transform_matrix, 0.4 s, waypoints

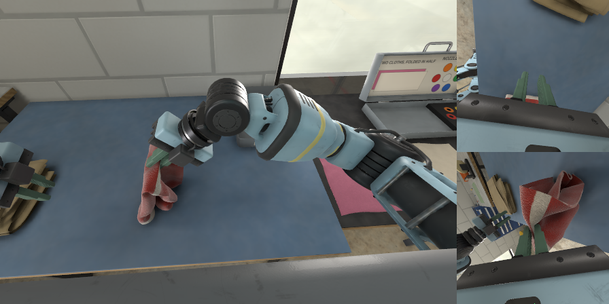R 416 136 1001, -1 75 -67, 1 -67 -75, 8. L 396 398 945, 18 -1 -98, 98 3 18, 20. Base. Head -4 52. Camera 179 -5 1328, 62 -4 -79, -7 -100 0
right matrix: 1.000 0.010 -0.006 0.416 0.011 -0.666 0.746 0.136 0.003 -0.746 -0.666 1.001; gripper: 0.008
left matrix: -0.033 0.983 0.180 0.396 0.999 0.034 -0.007 0.398 -0.013 0.180 -0.984 0.945; gripper: 0.020
base: 0.000 0.000 0.000
head: -0.067 0.905

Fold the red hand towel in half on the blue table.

right matrix: 1.000 0.007 -0.007 0.417 0.010 -0.516 0.857 0.088 0.002 -0.857 -0.516 0.963; gripper: 0.004
left matrix: -0.034 0.985 0.171 0.396 0.999 0.035 -0.007 0.398 -0.013 0.170 -0.985 0.945; gripper: 0.019
head: -0.069 0.902
